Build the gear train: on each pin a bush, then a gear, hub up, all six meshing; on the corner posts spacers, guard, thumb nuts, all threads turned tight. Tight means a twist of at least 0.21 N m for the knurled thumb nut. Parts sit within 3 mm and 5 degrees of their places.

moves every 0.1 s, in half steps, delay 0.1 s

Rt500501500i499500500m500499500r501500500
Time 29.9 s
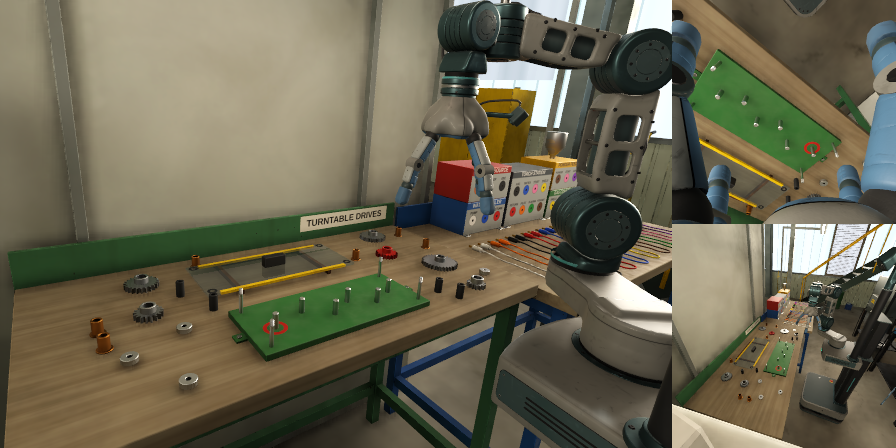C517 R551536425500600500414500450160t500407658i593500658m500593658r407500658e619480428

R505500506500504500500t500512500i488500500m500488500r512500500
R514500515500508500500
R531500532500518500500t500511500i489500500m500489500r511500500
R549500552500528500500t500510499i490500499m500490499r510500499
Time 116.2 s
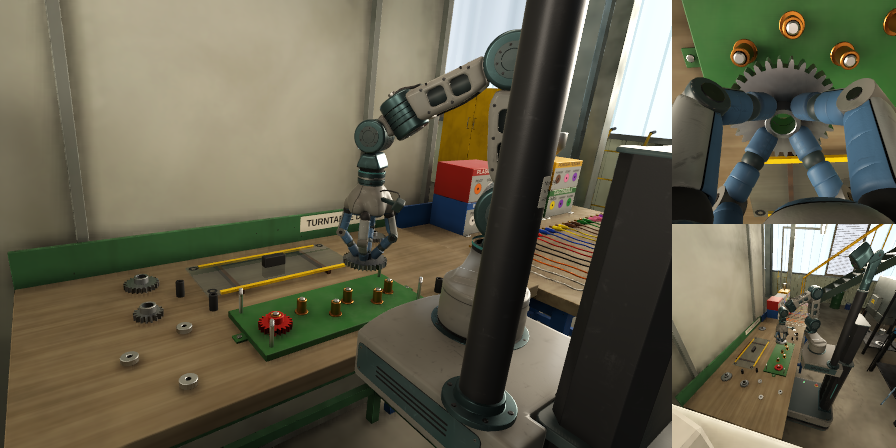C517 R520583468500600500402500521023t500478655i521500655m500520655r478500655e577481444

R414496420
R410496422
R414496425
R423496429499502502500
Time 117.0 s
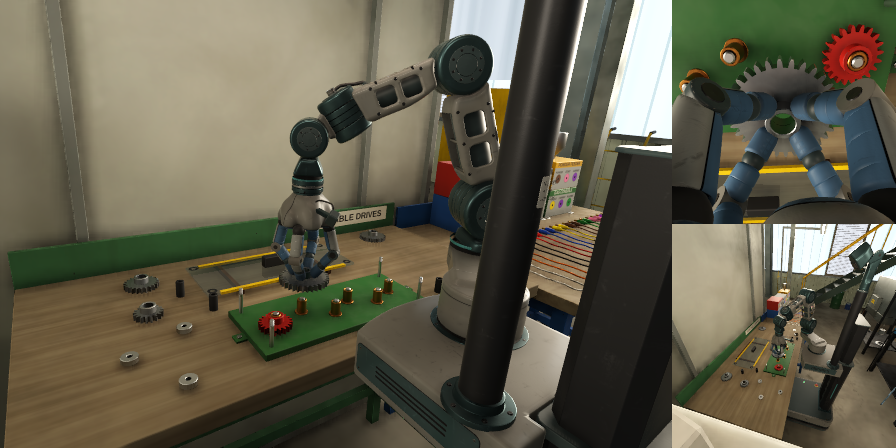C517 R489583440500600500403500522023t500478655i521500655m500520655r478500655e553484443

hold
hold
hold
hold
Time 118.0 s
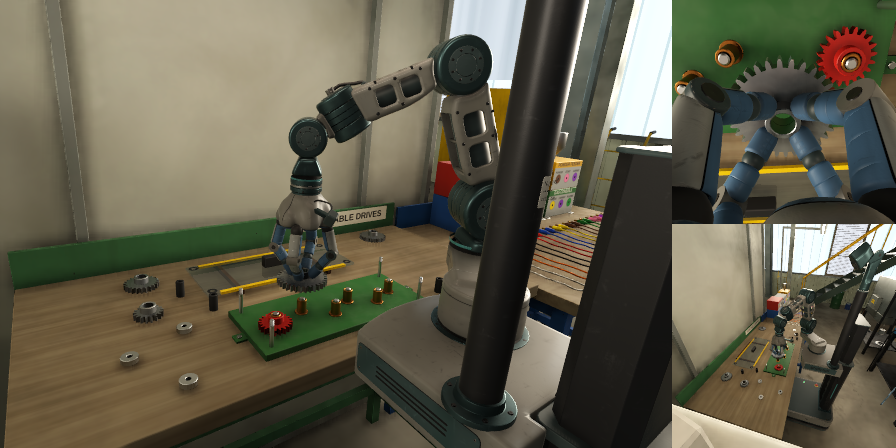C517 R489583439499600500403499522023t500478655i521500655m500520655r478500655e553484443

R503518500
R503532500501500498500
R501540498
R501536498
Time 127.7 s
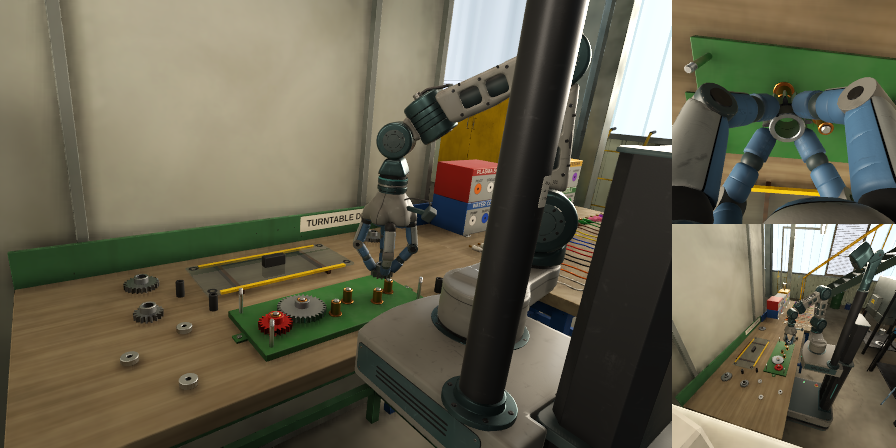C517 R529583451500600500400500505026t500481657i523500656m500527657r476500656e590480434

R409500448499496502500e428504530
R417500454499496502500
R438500466
R463498476500498500500
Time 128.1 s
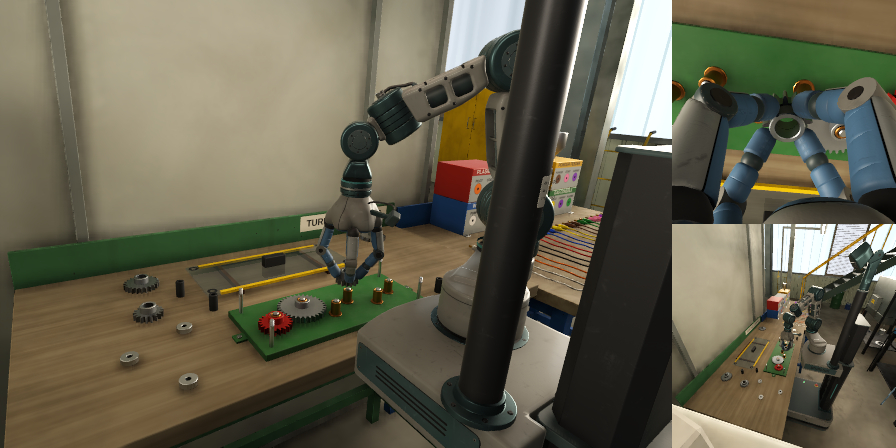C517 R511583441500600500400500503026t500481657i523500656m500527657r476500656e575481439

R484498488
hold
hold
hold
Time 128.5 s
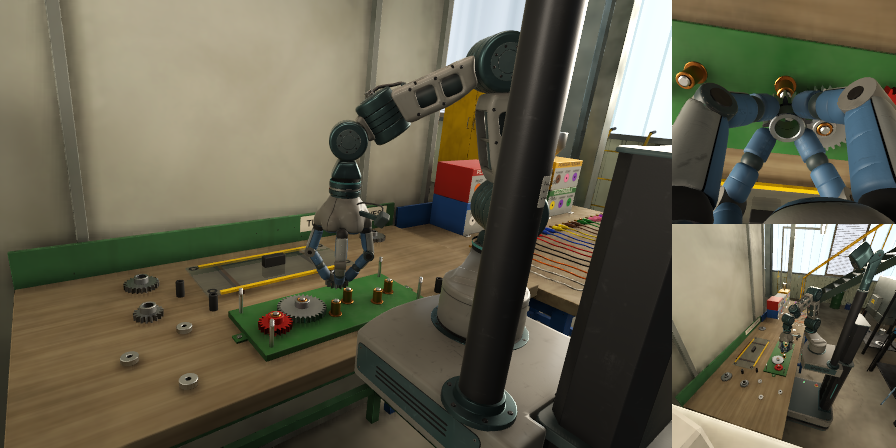C517 R508583439500600500400500502026t500481657i523500656m500527657r476500656e570482440

hold
R500510500499498502500
R502522501
R502534501500498500500
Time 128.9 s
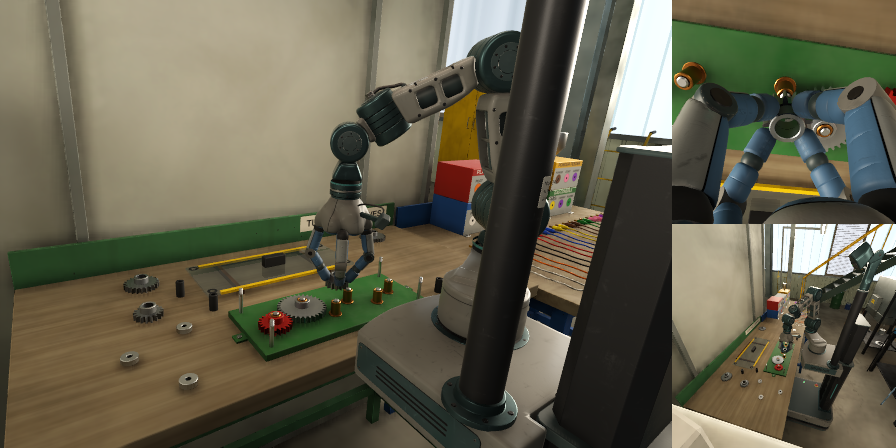C517 R508585439500600499400500501026t500481657i523500656m500527657r476500656e570482440

R499540502500498500500
R500538500
R500530500
R500528500
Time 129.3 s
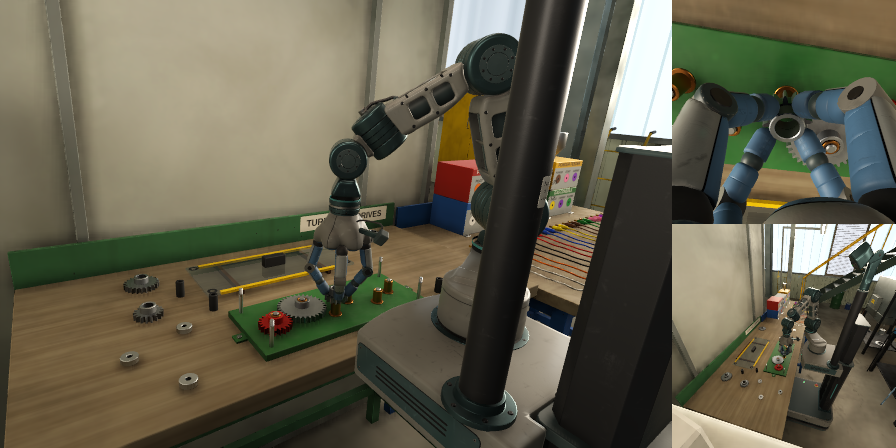C517 R508593439500600499400500500026t500481657i523500656m500527657r476500656e566483440

R500530500
R500528500
R500522500
R502514501
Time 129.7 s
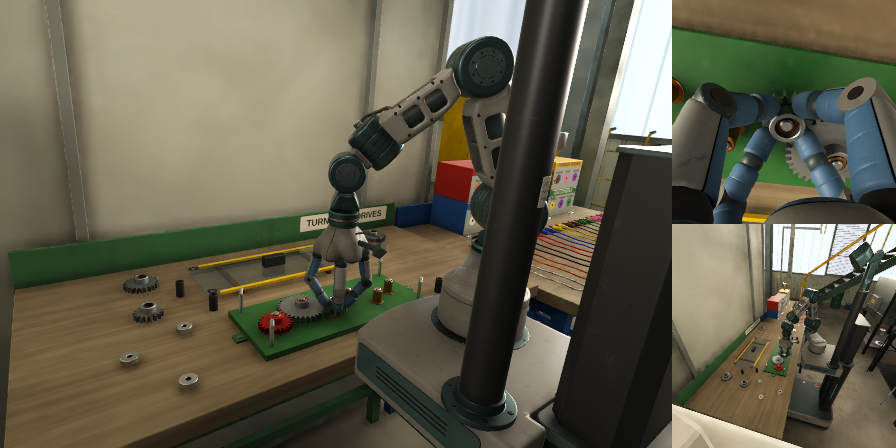C517 R508599439500600499400500500026t500481657i523500656m500527657r476500656e562484440

hold
R500502500
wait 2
R500502500500498500500t500520488i472500483m500467481r528500484
Rt500508495i485500493m500481491r515500493
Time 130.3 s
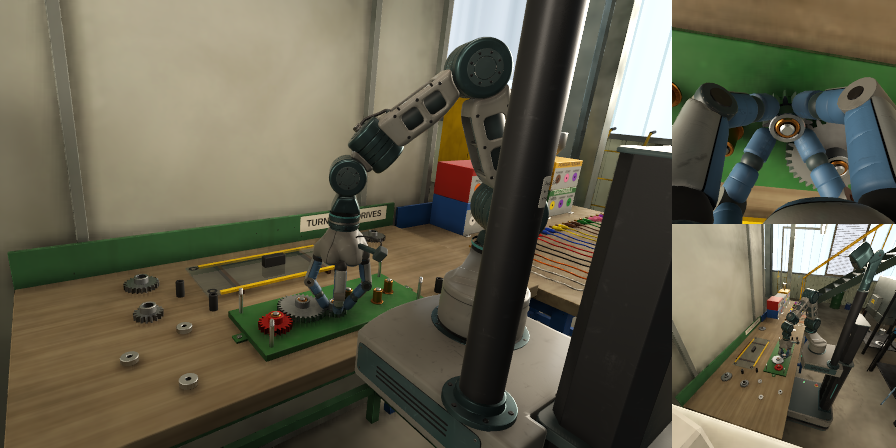C517 R508599439499600499400499500026t500481657i523500656m500527657r476500656e561485440

R500500500t500493499i502500500m500498498r499500500
R500498500t500487501i509500502m500505501r492500502
R500486500t500486501i510500502m500506501r491500502
R502470501t500491501m500508502
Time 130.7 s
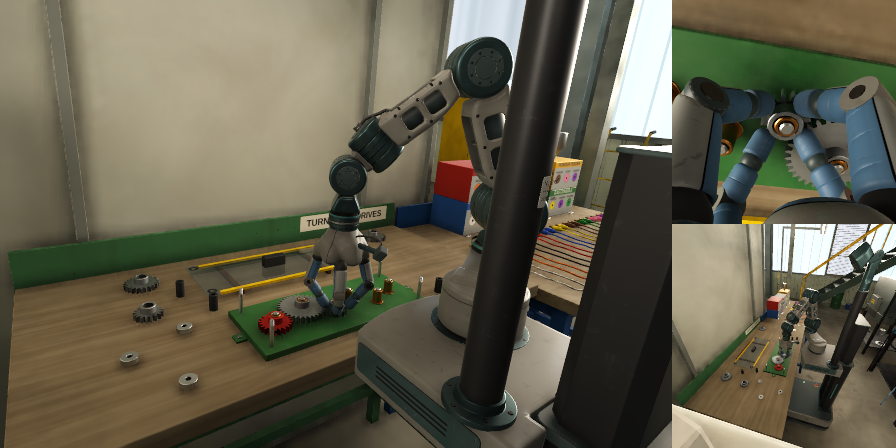C517 R508599439499600499400499500035t500473657i526500656m500527656r473500656e561485440

R501444508500502500500t500498501i503500501m500504501r497500501
R505426521t500501500m500501500
R512436552500504500500t500501500
R519458584500504497500t500498500i502500500m500501500r498500500
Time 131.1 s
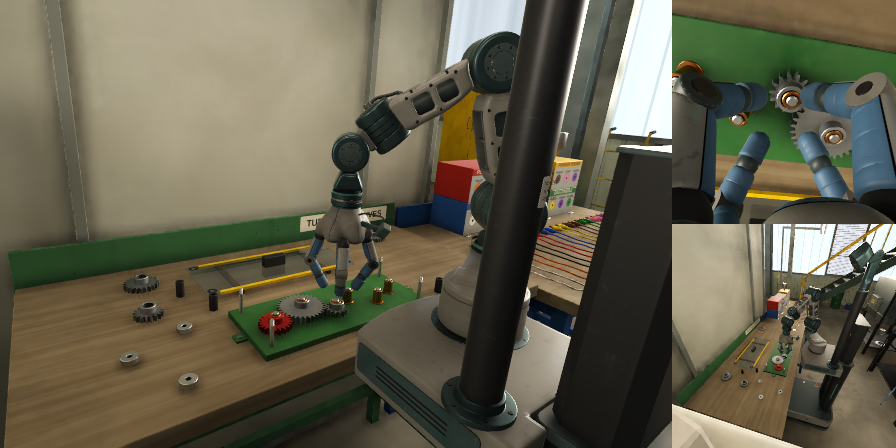C517 R508587442499600499400499500045t500468658i532500658m500532658r468500658e568482440

R522480604500504497500t500498500
R523492609501504498500
R526500609502504501500
R525502608502504501500
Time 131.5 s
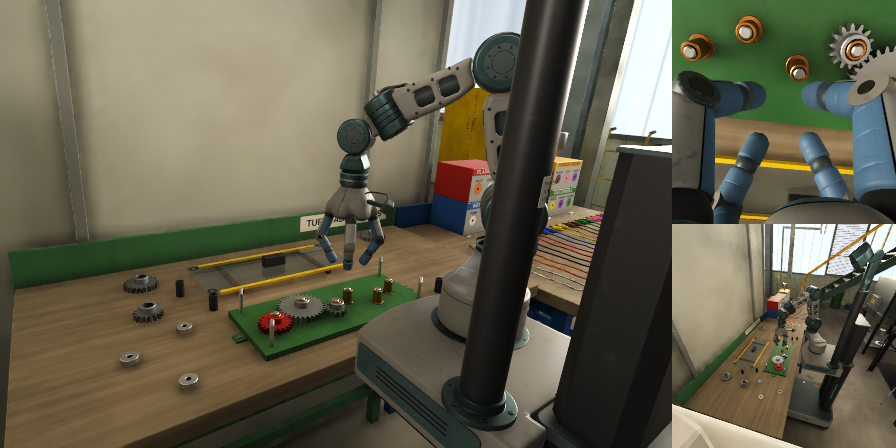C517 R513583463500600499400500503047t500467658i534500658m500533658r466500658e572482443

R523502609501504498500
R523500609501504498500
R523500609503504500500
R525500608502504501500e494520540
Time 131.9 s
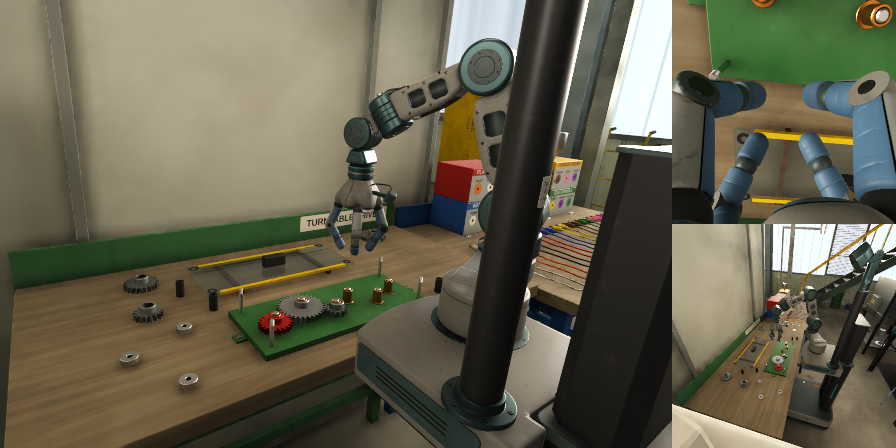C517 R518583486500600498400500506047t500467658i534500658m500533658r466500658e571484450

R525500608502504501500
R525502608503504500500
R522502608503504500500
R522500608
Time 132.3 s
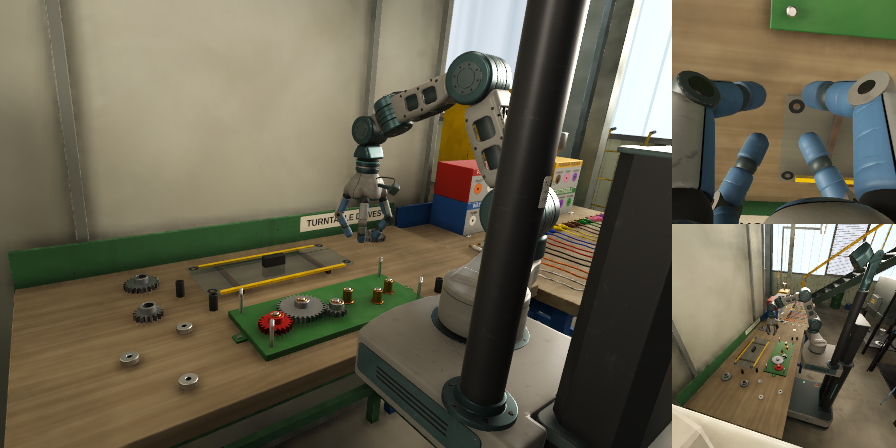C517 R523583509500600499400500509048t500467658i534500658m500533658r466500658e568488460

R525500608502504501500
R525500608
R522502608501504498500
R522500608501504498500
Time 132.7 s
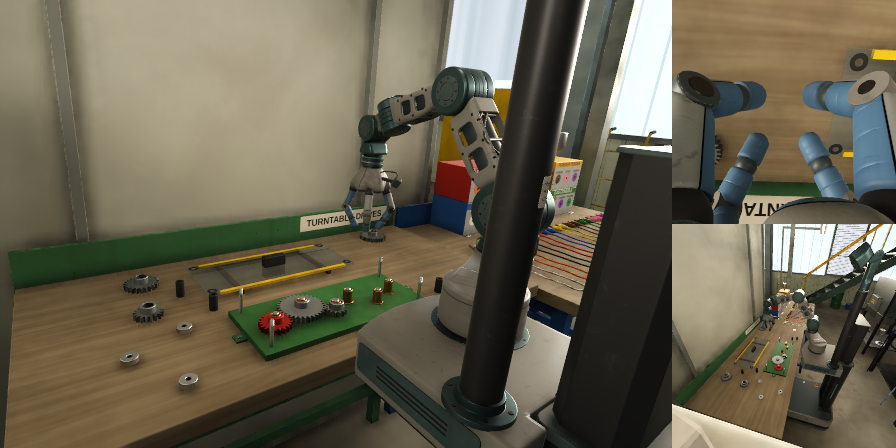C517 R528583531499600499401499511048t500467658i534500658m500533658r466500658e565494473

R522502608503504500500
R525502608503504500500
R525506608503504500500
R521514605502506501500
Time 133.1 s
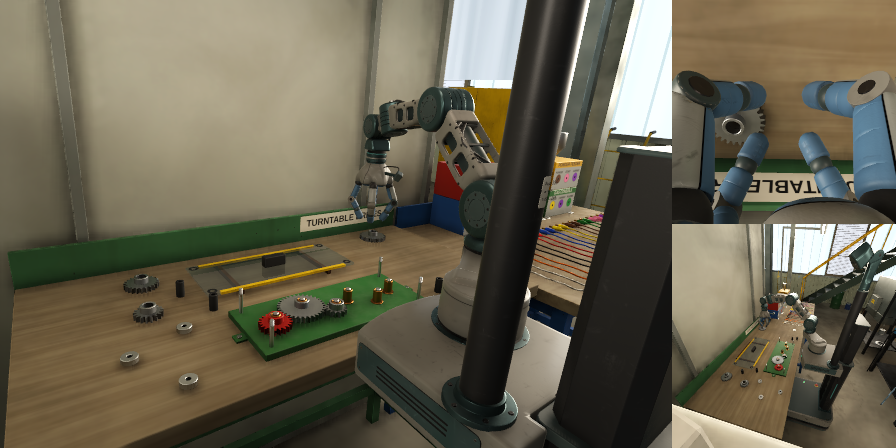C517 R533584554500600499401500514048t500467658i534500658m500533658r466500658e561503487

R519530594
R515542579
R507544549503502500500
R501536523
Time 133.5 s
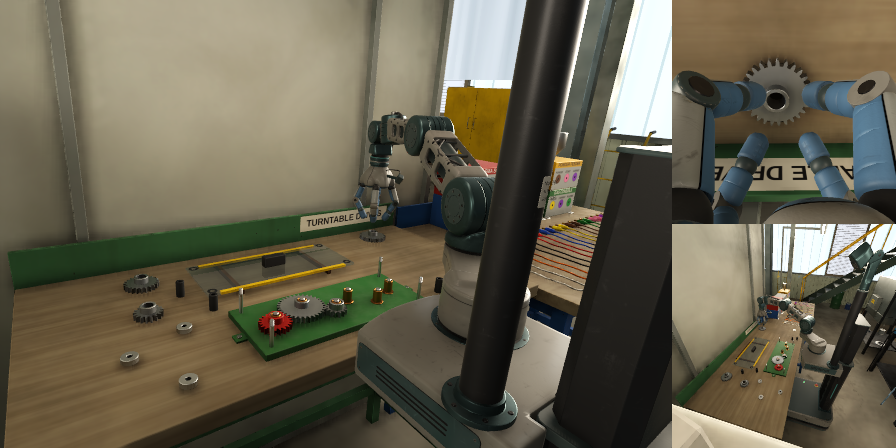C517 R537590572499600498401499516048t500467658i534500658m500533658r466500658e557519502

R498518506
R499506502
hold
hold
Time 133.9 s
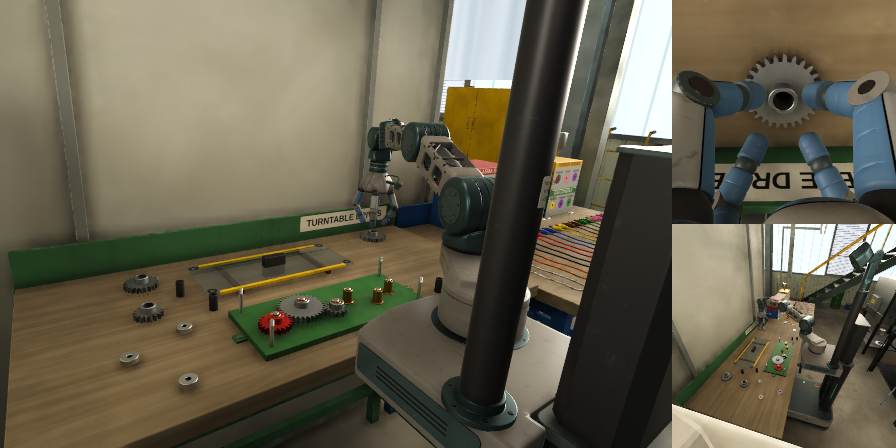C517 R537594573499600499401500516048t500467658i534500658m500533658r466500658e556523504

hold
R500510500t500505500i494500500m500494500r505500500
R501522498e504510501
R501536498501500498500t500505500i494500500r505500500e503514500
R501540498t500503499i495500498m500495498r504500498
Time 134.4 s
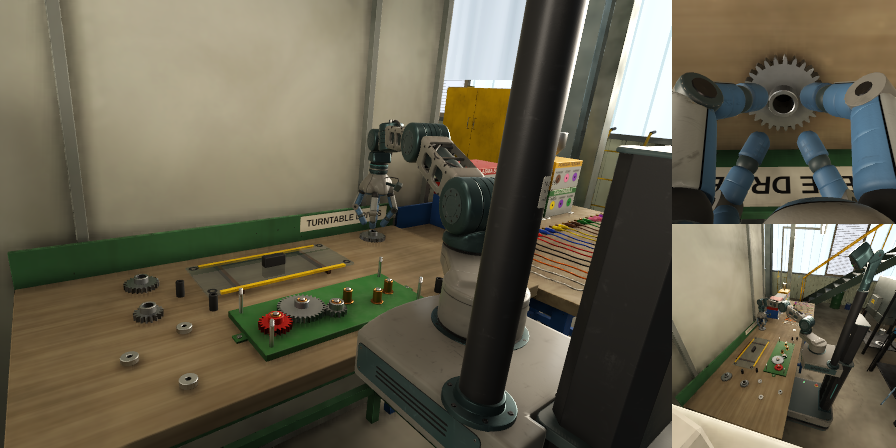C517 R537596573500600500401500517041t500470658i530500658m500530658r469500658e556524504

R501536498t500509497i486500495m500486495r513500495
R501526498t500501500i499500500m500499500r502500500
R500514500i502500501m500503501
R502506501500502500500i505500502m500506502r496500503
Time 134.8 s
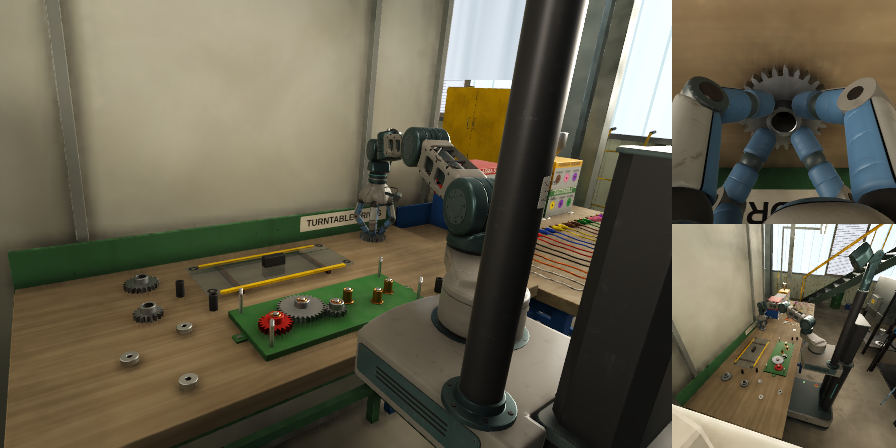C517 R537603573500600500401500516027t500476656i523500656m500522656r477500655e557526504

Rt500502501i498500501m500503501r502500501
R500504500t500503501r503500501
Rr504500501
Rt500505500i501500500r505500500
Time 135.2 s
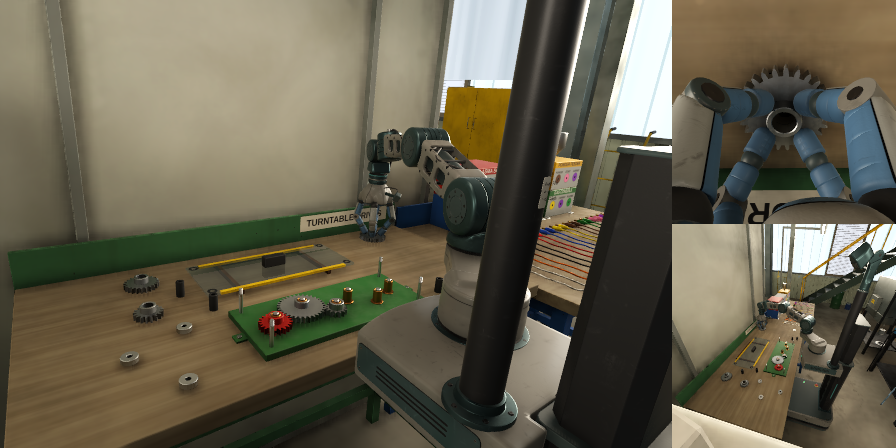C517 R537603573500600500402500517031t500476657i524500657m500526657r476500657e557526504

Rt500501499i499500499m500499499r502500499
Rt500509495i484500493m500486494r515500493
Rt500517490i471500484m500473486r527500484
Rt500523487i464500477m500467480r535500477
Rm500469481
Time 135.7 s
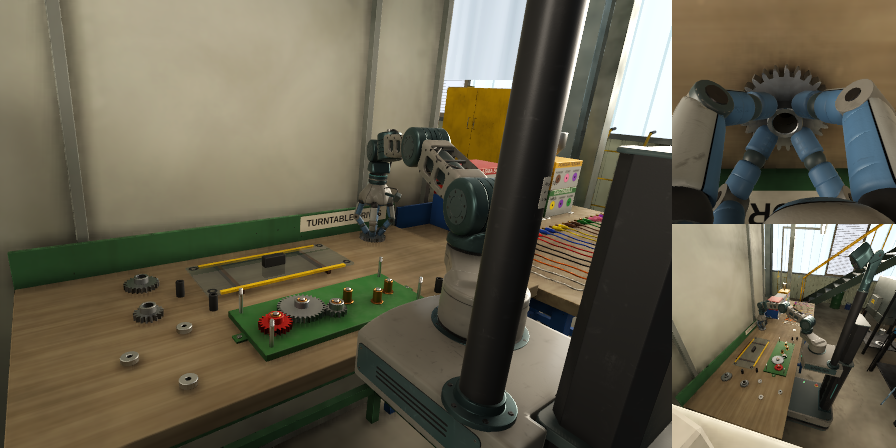C517 R537603573500600500402500517023t500479656i522500656m500522656r479500657e557526504

Ri466500478
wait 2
R498490499
R498470499
R498434496
R498408486500498500500
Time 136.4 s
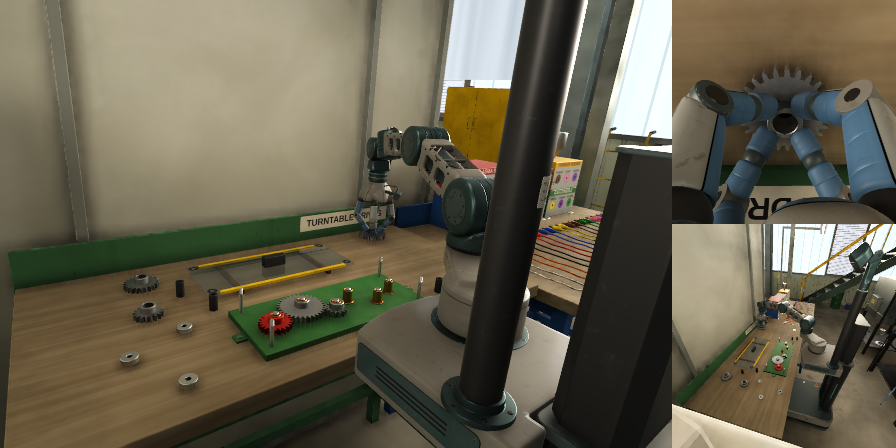C517 R537600573500600500402500517023t500480656i521500656m500521655r479500656e557525504

R492410455
R484430422500498500500e524420438
R479458397500498500500
R479480387
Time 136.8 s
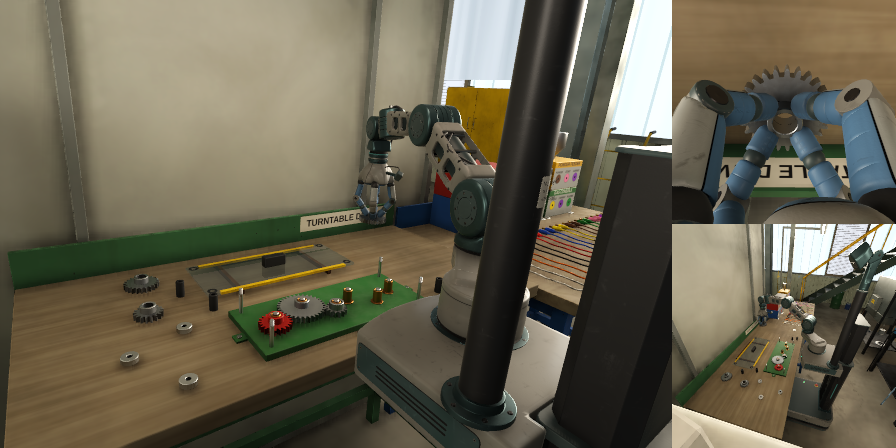C517 R535584562500600501401500516023t500480656i521500656m500521655r479500656e559512496

R476494385
R476496385500498500500
R477496383
R477498383497498500500
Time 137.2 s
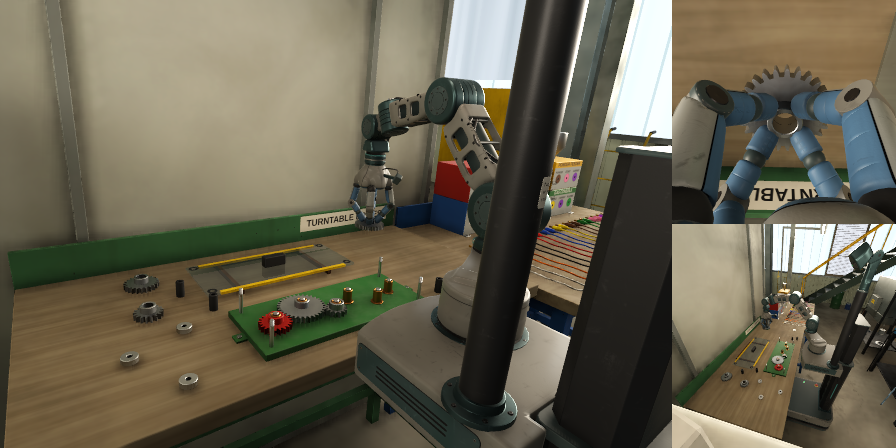C517 R530583538500600502401500515023t500480656i521500656m500521655r479500656e564499480

R477498386497498500500
R477498386
R476496385497498500500
R476496385
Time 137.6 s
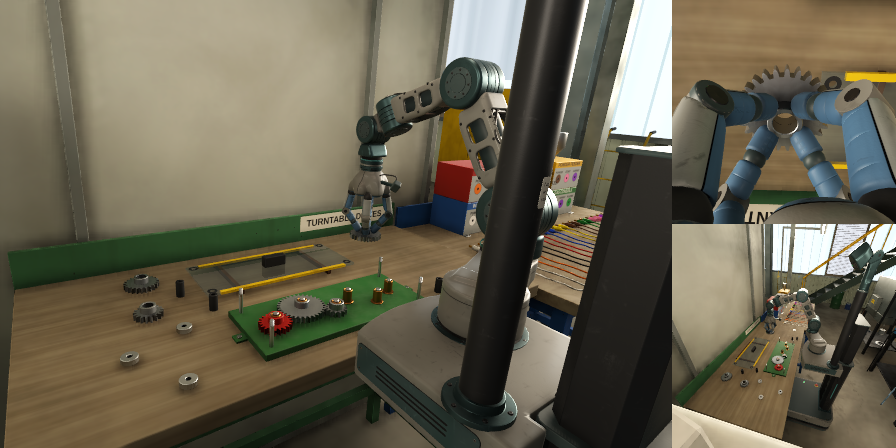C517 R526583515500600501401500514023t500480656i521500656m500521655r479500656e567490465

R476496388498498499500
R476498388498498499500
R474498387
R476498385497498500500
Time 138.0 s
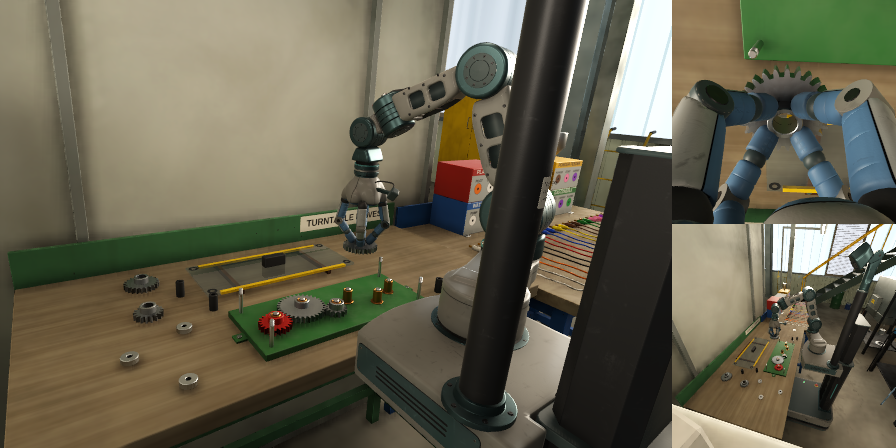C517 R521583491501600501401500513023t500480656i521500656m500521655r479500656e571485453

R476496385
R476496388
R477496393500498500500e509498470
R480498400500496500500
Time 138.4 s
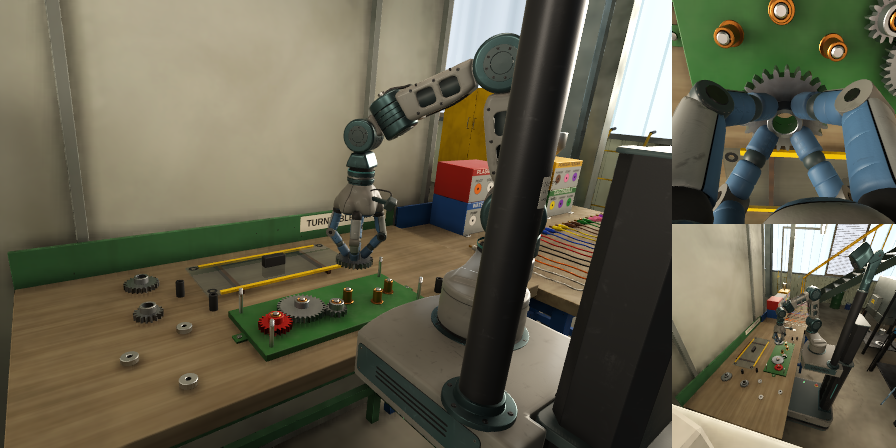C517 R516583468500600501401500512023t500480656i521500656m500521655r479500656e574482445

R484498422t500520489i466499478m501469480r533499478
R487498452
R492496480497500500500
hold
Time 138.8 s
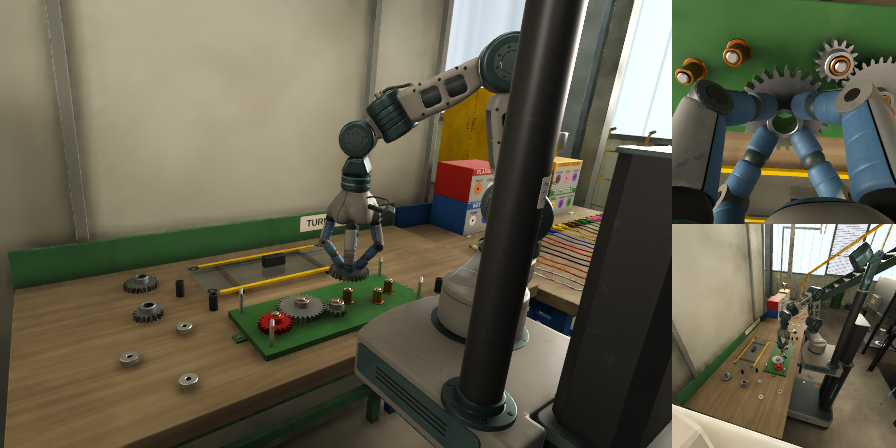C517 R513583454500600501401500510023t500480656i521500656m500521655r479500656e574482441

Ri466499478m501469480r533499478
R500498500i466499478m501469480r533499478
R500498500i466499478m501469480r533499478
R500506500i466499478m501469480r533499478
